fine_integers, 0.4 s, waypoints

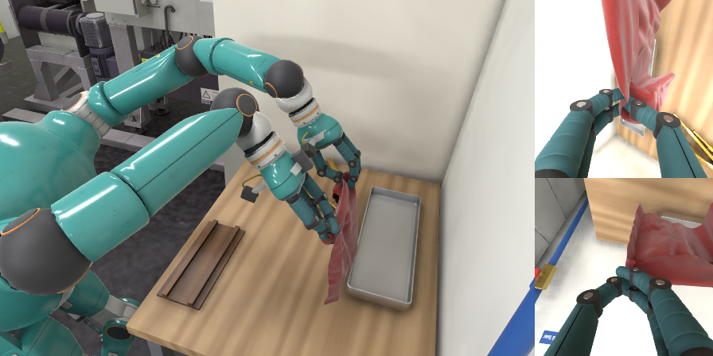R 668 -154 1134, 64 -20 -74, 11 98 -17, 0, tips 0 7 141, 12 -2 146, -12 -5 144. L 719 23 1103, 58 -18 -79, -75 24 -61, 0, tips 0 5 145, 12 -4 147, -12 -4 146. Base. Camera 606 -624 1583, -6 80 -60, 100 8 1
66760,-15447,113431,604,24235,-2620,0,0,690,14087,1151,-231,14593,-1152,-461,14395,71923,2279,110290,-15664,21442,-7283,0,0,550,14533,1152,-449,14678,-1151,-374,14650,0,0,0

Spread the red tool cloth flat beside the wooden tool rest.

66758,-15448,113435,607,24230,-2618,0,0,1883,13260,1151,-1873,13575,-1151,-1697,13689,71922,2281,110295,-15659,21440,-7283,5,0,-1849,13098,1152,1448,13635,-1152,1538,13613,4,5,0
